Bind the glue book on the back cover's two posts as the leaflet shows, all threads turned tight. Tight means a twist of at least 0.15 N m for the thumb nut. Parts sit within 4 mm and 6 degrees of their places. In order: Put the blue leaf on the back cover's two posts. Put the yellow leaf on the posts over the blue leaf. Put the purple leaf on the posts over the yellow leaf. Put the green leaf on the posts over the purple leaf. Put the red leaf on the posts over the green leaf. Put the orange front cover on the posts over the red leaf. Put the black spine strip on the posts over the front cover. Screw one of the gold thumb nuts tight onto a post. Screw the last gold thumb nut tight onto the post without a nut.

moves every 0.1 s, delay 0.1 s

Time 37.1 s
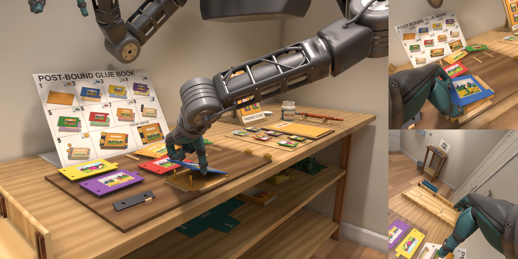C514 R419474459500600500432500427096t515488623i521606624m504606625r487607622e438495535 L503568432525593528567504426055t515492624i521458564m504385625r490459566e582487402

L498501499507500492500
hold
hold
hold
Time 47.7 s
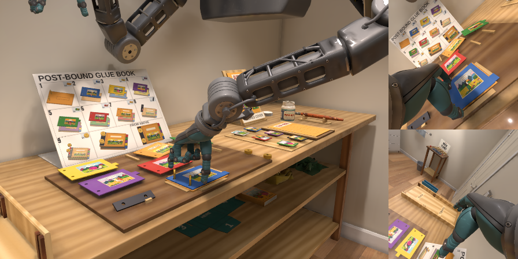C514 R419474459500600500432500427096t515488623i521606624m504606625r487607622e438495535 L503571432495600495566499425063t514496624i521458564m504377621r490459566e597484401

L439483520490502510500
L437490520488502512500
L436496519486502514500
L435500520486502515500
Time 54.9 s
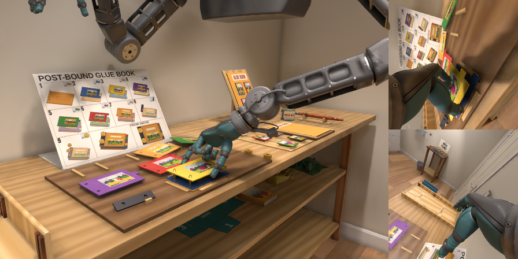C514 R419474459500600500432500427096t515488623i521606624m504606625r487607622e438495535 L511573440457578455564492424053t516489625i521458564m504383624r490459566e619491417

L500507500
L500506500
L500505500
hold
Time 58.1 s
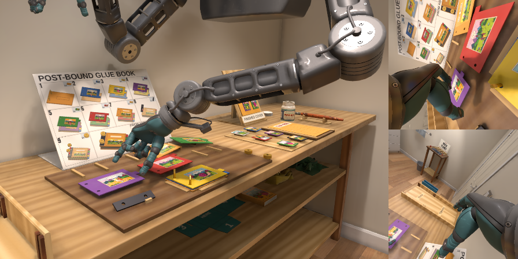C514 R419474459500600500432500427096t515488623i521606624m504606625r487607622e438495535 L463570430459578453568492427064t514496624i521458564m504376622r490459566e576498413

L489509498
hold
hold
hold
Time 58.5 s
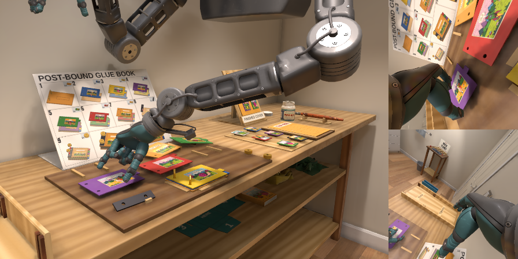C514 R419474459500600500432500427096t515488623i521606624m504606625r487607622e438495535 L458573429459578453568492427064t514496624i521458564m504376622r490459566e572499414

hold
L500507500500499500500
L500514500
L500516500
L500512500
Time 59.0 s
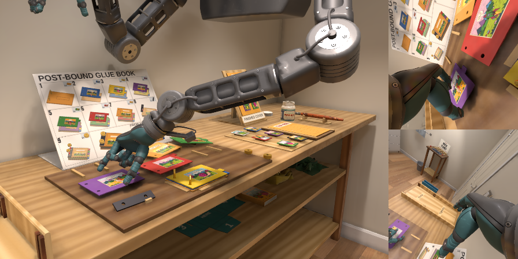C514 R419474459500600500432500427096t515488623i521606624m504606625r487607622e439495535 L458576429459578453568492427064t514496624i521458564m504376622r490459566e572500415

L500507500
hold
hold
Lm500501500
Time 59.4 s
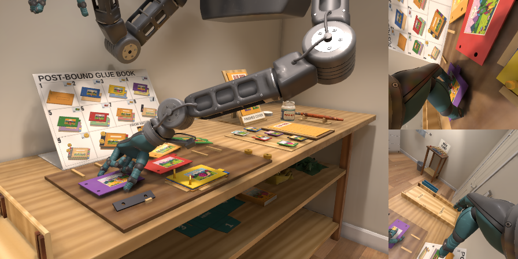C514 R419474459500600500432500427096t515488623i521606624m504606625r487607622e439495535 L458579429459578453568492427063t514496624i521458564m504377622r490459566e571500417

hold
Lt501493501m500507503
hold
Lt501495500m500507502
Lm501507502
Lt501497499m501507502
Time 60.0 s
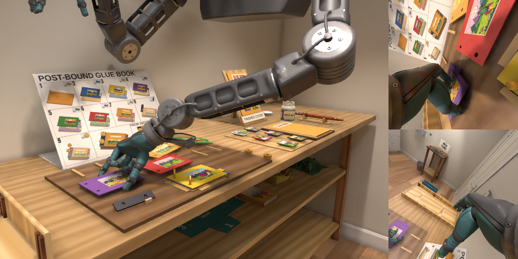C514 R419474459500600500432500427096t515488623i521606624m504606625r487607622e438495535 L458579429459578453568492427056t515491625i521458564m503381623r490459566e571500417

Lt501496499m502507502
Lt501495500
Lt501494500
Lt500494501
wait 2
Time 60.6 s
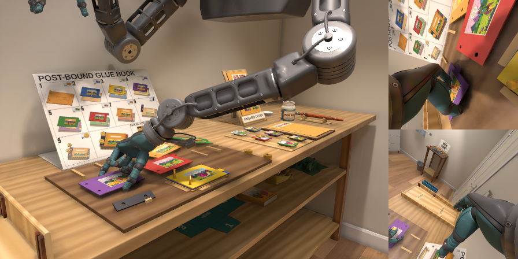C514 R419474459500600500432500427096t515488623i521606624m504606625r487607622e438495535 L458579429459578453568492427054t515489624i521458564m504383624r490459566e571500417

L503491500500500500500t500495501
L509481501t500495500
L526476504
L544479508500501500500t499495499
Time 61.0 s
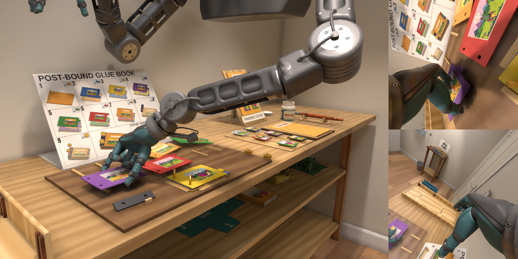C514 R419474459500600500432500427096t515488623i521606624m504606625r487607622e439495535 L462573430459578453568492427054t515490625i521458564m505383624r490459566e577499414

L558485511500502500500
L561490511
L561495511500502500500
L561497511500502500500
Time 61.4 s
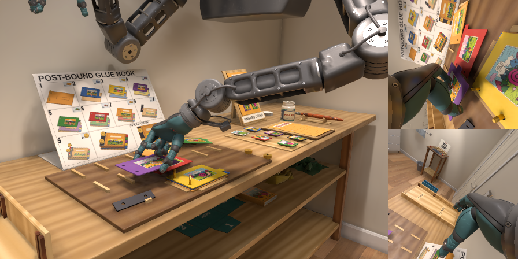C514 R419474459500600500432500427096t515488623i521606624m504606625r487607622e439495535 L483568434458578454567492426054t515490625i521458564m505383624r490459566e594497412

L559500510500502500500
L554502510
L541505507500501500500
L528506505
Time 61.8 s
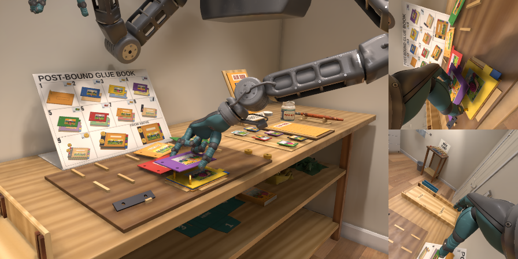C514 R419474459500600500432500427096t515488623i521606624m504606625r487607622e439495535 L507568440457579456565493424054t515490625i521458564m505383624r490459566e618490415

L513505502
hold
L500501500
hold
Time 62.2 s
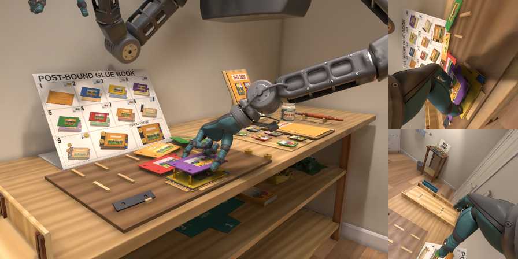C514 R419474459500600500432500427096t515488623i521606624m504606625r487607622e439495535 L511569440457578456565493424054t515490625i521458564m505383624r490459566e621489416

hold
L500501500501498500500
L499503499501497500500
L499504500
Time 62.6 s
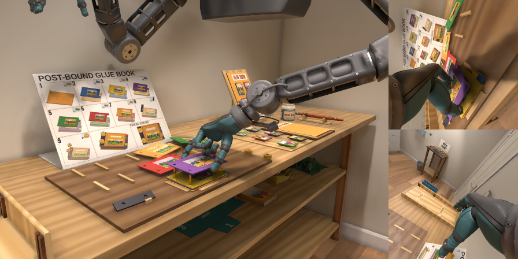C514 R419474459500600500432500427096t515488623i521606624m504606625r487607622e439495535 L511570440458579455566493425054t515490625i521458564m505383624r490459566e621490417

L499504500
L500503500
L500503500
L500504500
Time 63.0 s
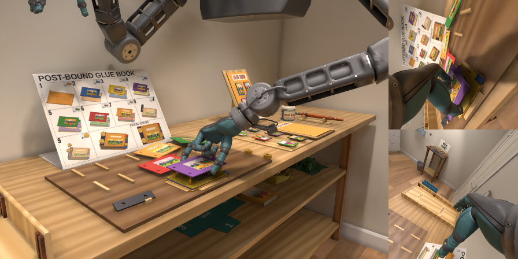C514 R419474459500600500432500427096t515488623i521606624m504606625r487607622e438495535 L510571440458579455567493426054t515490625i521458564m505383624r490459566e620491417

L500504501
L500505500
L500504500
hold
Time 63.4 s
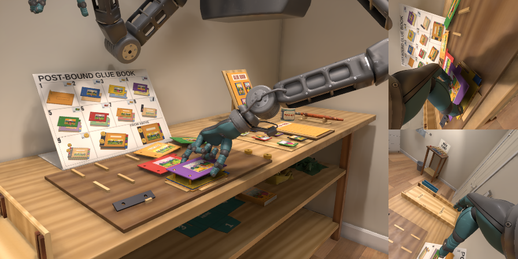C514 R419474459500600500432500427096t515488623i521606624m504606625r487607622e438495535 L510573440458579455566493426054t515490625i521458564m505383624r490459566e620491418

L500501500
hold
hold
hold
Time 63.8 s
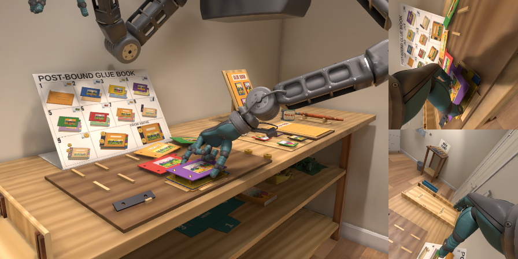C514 R419474459500600500432500427096t515488623i521606624m504606625r487607622e438495535 L510573440458579455566493426054t515490625i521458564m505383624r490459566e620491418

L500504500
L500508500
L500509501
L500507500
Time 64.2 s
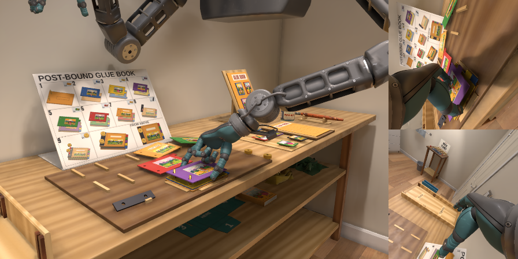C514 R419474459500600500432500427096t515488623i521606624m504606625r487607622e439495535 L510575440458579455566493426054t515490625i521458564m505383624r490459566e620492418

L500504500
hold
hold
hold
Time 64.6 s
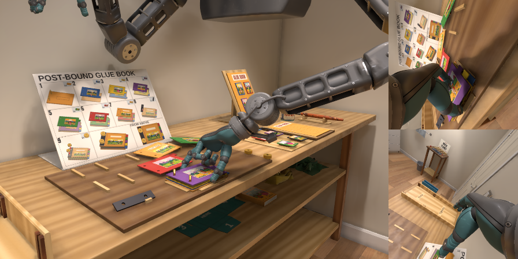C514 R419474459500600500432500427096t515488623i521606624m504606625r487607622e439495535 L510577440458579455566493426055t514490624i521458564m505383624r490459566e619493419

Lt498509500m500494498
Lt498511499
Lt498510499m500493497
Lt499503500m500496499
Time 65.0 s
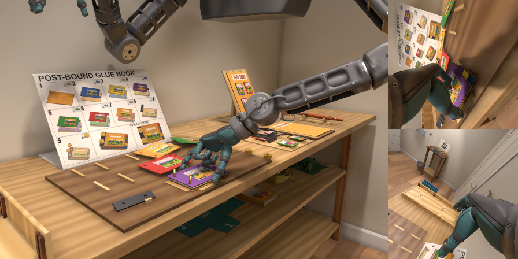C514 R419474459500600500432500427096t515488623i521606624m504606625r487607622e438495535 L510577440458579455566493426067t512500624i521458564m505378622r490459566e619493419

Lt500497500m499499500
hold
Lt501496500
hold
hold
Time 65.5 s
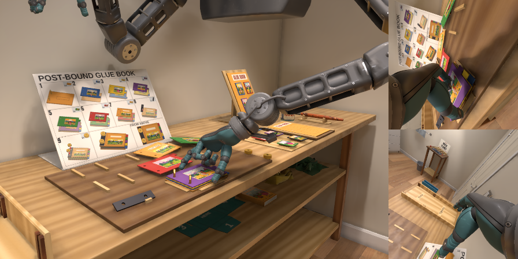C514 R419474459500600500432500427096t515488623i521606624m504606625r487607622e438495535 L510577440458579455566493426064t513496624i521458564m504376622r490459566e619493419

L500492505
L499484513
L497483531500502500500
L495489548500504499500
L494493559500506499500
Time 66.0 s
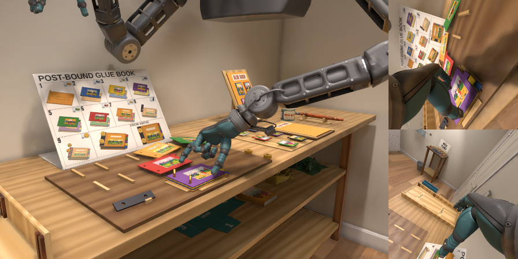C514 R419474459500600500432500427096t515488623i521606624m504606625r487607622e438495535 L510572448457579456565493424064t513496624i521458564m504376622r490459566e619495422

L494495562499507499500
L495496562499508500500
L494497562499508500500
L494499561499509499500
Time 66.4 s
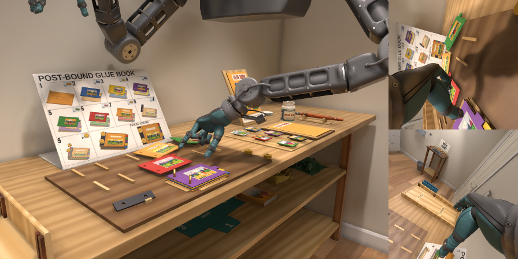C514 R419474459500600500432500427096t515488623i521606624m504606625r487607622e438495535 L507570473454579460557492418064t513496624i521458564m504376622r490459566e615504432

L494499562499509499500
L494500562499508500500
L495501562500507500500
L495502559500507499500
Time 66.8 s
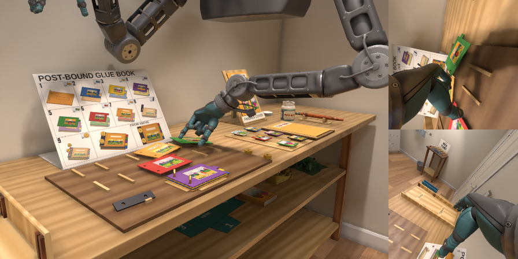C514 R419474459500600500432500427096t515488623i521606624m504606625r487607622e438495535 L504570497450578464548490413064t513496624i521458564m504376622r490459566e607511445

L495502553500506499500
L496504540
L498505528500502500500
L499504513
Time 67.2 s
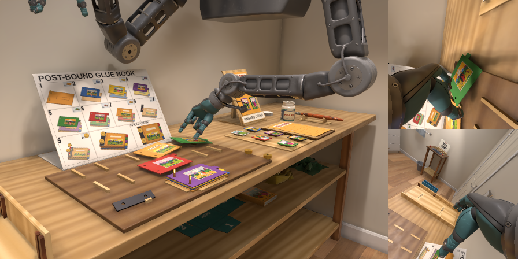C514 R419474459500600500432500427096t515488623i521606624m504606625r487607622e438495535 L502571516448579467542490410064t513496624i521458564m504376622r490459566e602514454

hold
hold
hold
hold
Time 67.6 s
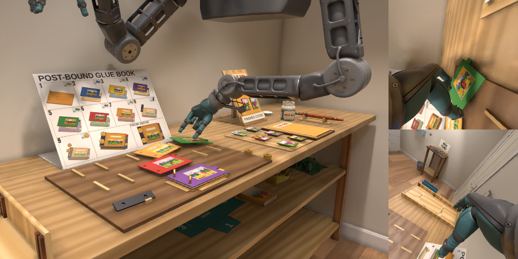C514 R419474459500600500432500427096t515488623i521606624m504606625r487607622e438495535 L501572519448579467541490409064t513496624i521458564m504376622r490459566e601515456

L501507500
L501514500
L501517500
L500513500
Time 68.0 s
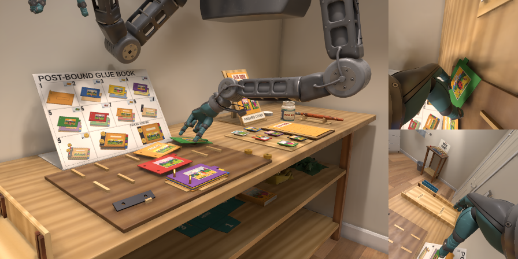C514 R419474459500600500432500427096t515488623i521606624m504606625r487607622e438495535 L502575519448579467541490409064t513496624i521458564m504376622r490459566e601515457

L500508500
hold
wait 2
Lt501493500m500507502
hold
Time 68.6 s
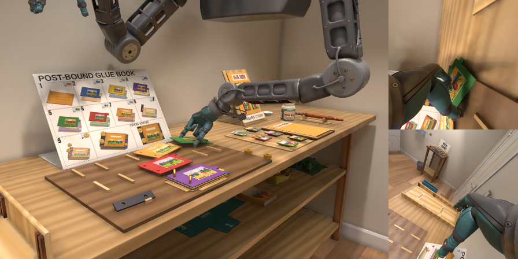C514 R419474459500600500432500427096t515488623i521606624m504606625r487607622e439495535 L502578519448579467541490409063t513496624i521458564m504377622r490459566e601515457

Lm500507502
Lt500498500m500507502
hold
hold
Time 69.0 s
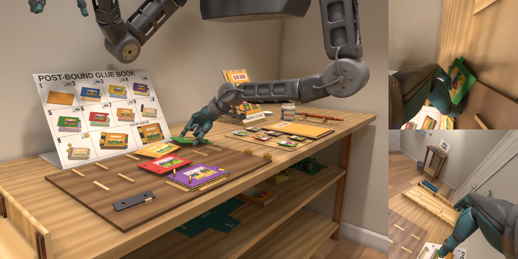C514 R419474459500600500432500427096t515488623i521606624m504606625r487607622e438495535 L502578519448579468541490409056t514489624i521458564m504379622r490459566e601515457

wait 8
L501500498501499501500
hold
L501499498
L500499498m499505502
